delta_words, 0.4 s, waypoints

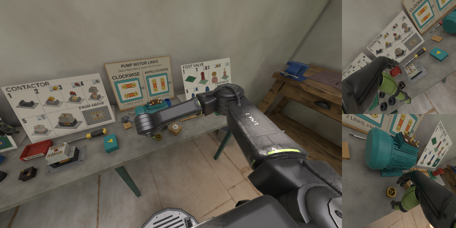R -69 482 373, 1 100 3, 29 -3 96, 53, tips 15 13 124, 23 81 125, 6 81 126, -10 40 66, -21 39 60. L -471 279 167, 0 100 0, 32 0 -95, 96, tips 15 12 123, 21 -106 124, 4 -106 125, -13 -107 122, -28 -104 102. Base. Head -18 43. Camera 538, 0 68 74, 100 0 0

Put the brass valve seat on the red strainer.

R down 43 away 7 tipaway 0 close 1t500500500i500500500m500499499r500500500l500500500 L right 1 B500500500 E501500
